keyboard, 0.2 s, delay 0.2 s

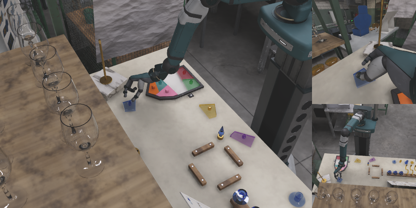R -133 1088 1074, -44 69 -58, -80 0 60, 16, tips 15 25 124, 15 69 125, 6 43 74. Camera 1151, -1 73 69, 100 1 0

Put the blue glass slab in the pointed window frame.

> f6
